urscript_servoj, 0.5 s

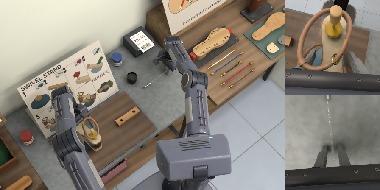R joints 35 74 7 30 -23 68 -119, 590 -516 813, 0 6 -100, 100 4 0, 24. L joints -15 72 -2 53 -4 87 30, 514 24 926, -49 -8 -87, -16 99 0, 78. Torso joints 589. Base. Camera -161 325 2590, 35 -32 -88, -62 -78 4
servoj([0.6050, 1.2989, 0.1249, 0.5194, -0.3961, 1.1845, -2.0692]) # right
rq_move(199) # right
servoj([-0.2636, 1.2549, -0.0353, 0.9196, -0.0641, 1.5260, 0.5165]) # left
rq_move(75) # left
set_torso([0.589])
set_base([0.000, 0.000, 0.0000])

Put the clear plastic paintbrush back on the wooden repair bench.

servoj([0.5906, 1.1211, 0.1144, 0.7126, -0.4036, 1.1640, -2.0293]) # right
set_base([0.000, 0.000, -0.0002])
